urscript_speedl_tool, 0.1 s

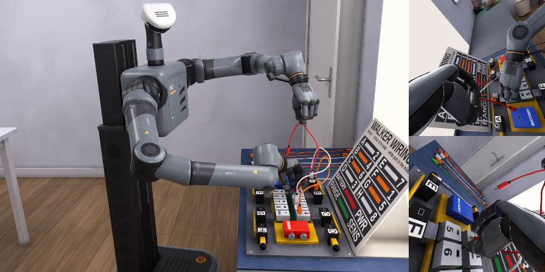R 269 559 1174, 37 92 11, 46 -29 84, 22, tips 18 26 124, 25 64 124, 6 64 124, -14 64 121. L 316 362 1246, 0 100 -1, -29 1 96, 0, tips 17 -39 108, 24 -50 109, 6 -45 63, -14 -42 56. Base. Camera 623, -1 30 95, 100 5 0

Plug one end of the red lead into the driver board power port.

speedl(in_tool([0.000, 0.000, 0.000, 0.00, 0.00, 0.00]), a=5) # right
rq_move(193) # right
set_thumb([-0.011, 0.008, 0.001]) # right
set_index([-0.001, 0.010, 0.000]) # right
set_middle([0.000, 0.000, 0.000]) # right
set_ring([-0.002, 0.009, 0.000]) # right
speedl(in_tool([0.000, 0.000, 0.000, 0.00, 0.00, 0.00]), a=5) # left
rq_move(255) # left
set_thumb([0.000, 0.000, 0.000]) # left
set_index([0.000, 0.000, 0.000]) # left
set_middle([0.000, 0.000, 0.000]) # left
set_ring([0.000, 0.000, 0.000]) # left
set_base([0.000, 0.000, 0.00])
